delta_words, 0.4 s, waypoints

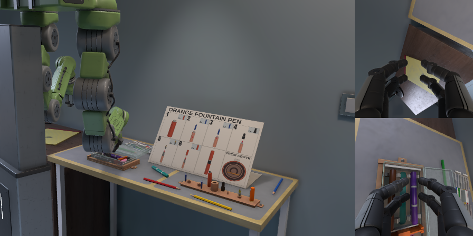R -299 554 1605, -26 77 58, 50 -41 77, 18, tips 18 -17 146, 18 17 147, -18 17 147, -18 -16 146. L -517 381 1852, 2 83 56, -15 56 -82, 25, tips 18 21 147, 18 -20 147, -18 -21 147, -18 21 147. Base. Camera 598, 1 23 97, 100 -4 0

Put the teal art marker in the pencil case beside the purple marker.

R right 14 up 30 near 14 tipnear 1 cw 3 close 1t500500500i500500500m500500500r500500500 L right 0 close 1t500500500i500500500m500500500r500500500 B500500500
